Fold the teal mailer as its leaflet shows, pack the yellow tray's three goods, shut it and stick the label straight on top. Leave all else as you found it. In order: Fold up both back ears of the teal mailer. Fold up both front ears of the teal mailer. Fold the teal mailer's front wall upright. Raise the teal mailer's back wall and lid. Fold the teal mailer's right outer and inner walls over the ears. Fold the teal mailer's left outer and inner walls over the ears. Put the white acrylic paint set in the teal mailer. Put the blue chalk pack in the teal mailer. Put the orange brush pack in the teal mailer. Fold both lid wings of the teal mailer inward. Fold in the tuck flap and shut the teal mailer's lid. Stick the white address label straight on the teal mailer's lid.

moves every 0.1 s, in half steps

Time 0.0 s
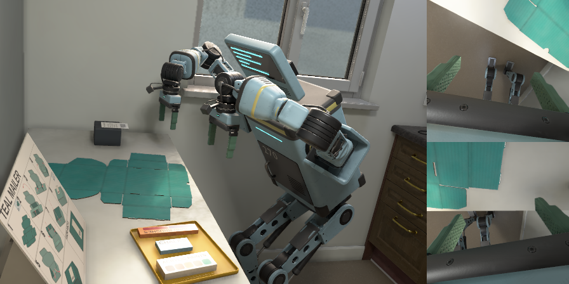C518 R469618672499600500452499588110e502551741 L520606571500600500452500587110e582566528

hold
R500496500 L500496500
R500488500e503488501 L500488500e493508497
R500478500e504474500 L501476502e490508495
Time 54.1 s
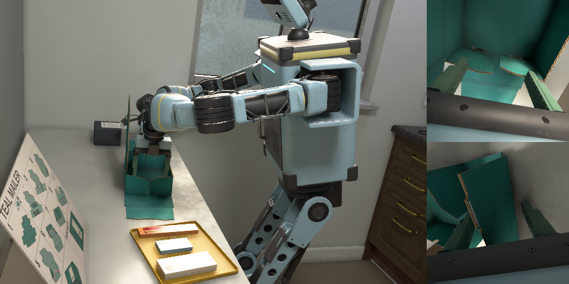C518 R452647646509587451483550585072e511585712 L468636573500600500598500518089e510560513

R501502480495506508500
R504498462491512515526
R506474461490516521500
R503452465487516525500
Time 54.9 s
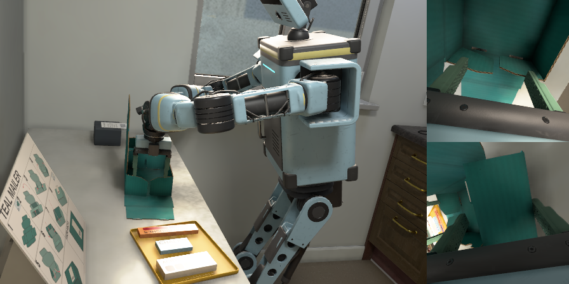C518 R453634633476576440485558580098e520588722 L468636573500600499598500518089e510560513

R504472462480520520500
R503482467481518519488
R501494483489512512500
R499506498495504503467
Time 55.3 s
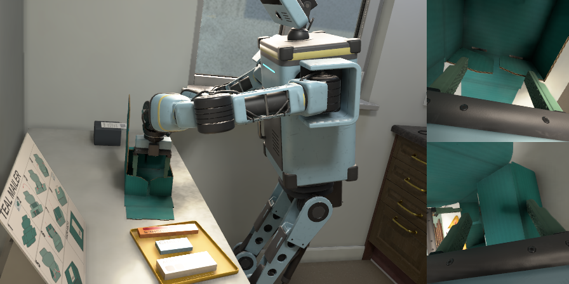C518 R454628626456562436486566574086e526593722 L468636573500600500598500519089e510560512

R497514507
R495518508
R498514501
hold
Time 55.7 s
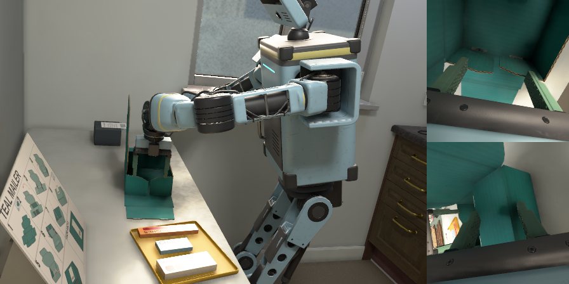C518 R454631628455561435486567573058e527593723 L468636573500600500598500519089e510560513

hold
hold
R501508497516498502500e487496491
R501510494532498505500e476498482
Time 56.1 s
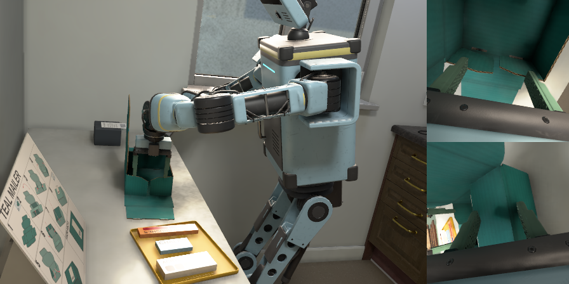C518 R454631628455564438485563576058e526593722 L468636573500600500598500519089e510560513

R498508494538500507500e473500472
R498508494538500507500
R498508494538500507500
R500512496538500507500
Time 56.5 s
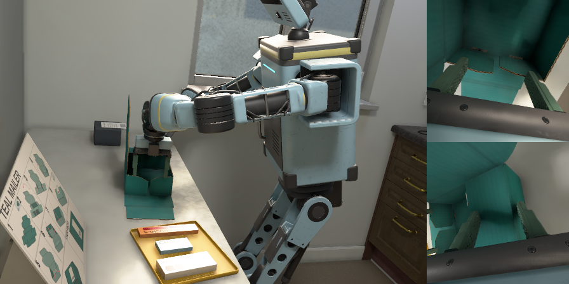C518 R454633626450577461482535592058e520593715 L468636573500600500598500519089e510560513

R500514496539500508500
R498516497539500508490
R494528499538500507500
R491540501535500506486
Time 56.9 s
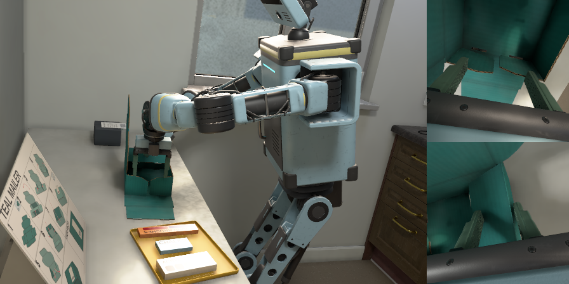C518 R453637627445582485481506598042e515594706 L468636573500600499598500519089e510560513

R494550502521500503500
R497552502507500500496e502510492
R498550504
R498540501498498497462
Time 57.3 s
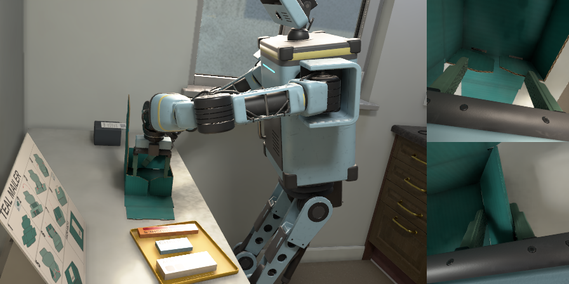C518 R453645627444582490481499598038e514596703 L468636573500600500598500519089e510560513

R497524507
R500518504
R501516502
R499516506499500498500
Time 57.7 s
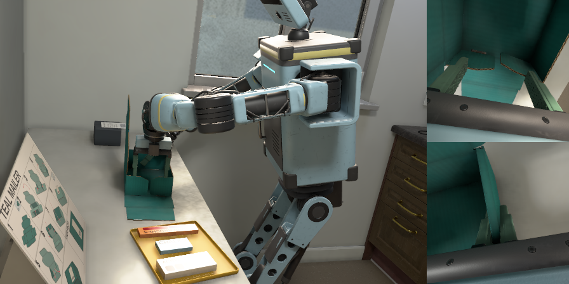C518 R452647630444583490481499598008e515596704 L468636573500600500598500518090e510560513

R500516507
L502520499
L503500498
L503482498500496500483e501482490
L503478491501484502500
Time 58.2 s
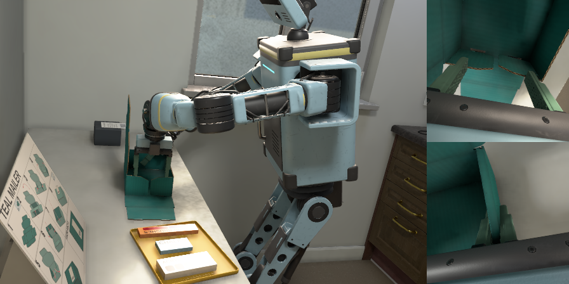C518 R452647630445583489481500598008e515597705 L468634573500600500598500520084e510559512

L502488482503472501500
R499518506 L506500477503468501500
R499522506 L506502477503466501500
L506502477502464499500
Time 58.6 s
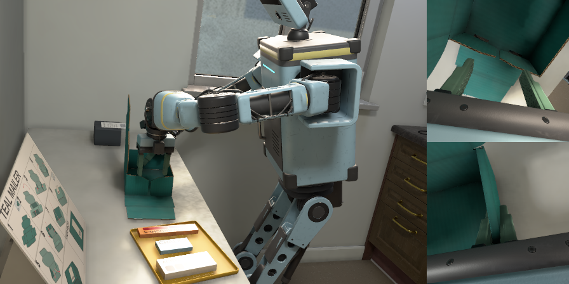C518 R452647630445583489481500598008e515596705 L470632568499600501591501542073e512558506

L506504477502464499500
L504506476503464501500
L503508475503464501500
L504508476502466499500
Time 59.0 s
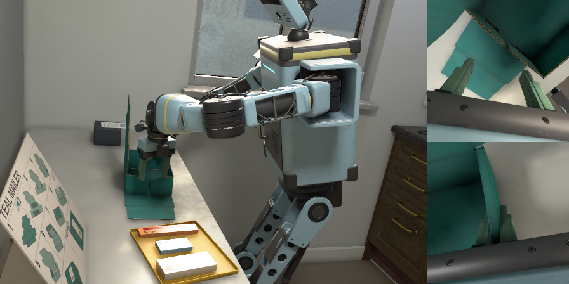C518 R452647630445583489481500598008e515596705 L471633563498600503576500565073e516559501

L504512476502466499500e511500484
L502514477502468499500
L499516477501470497500
L499520477501470497500
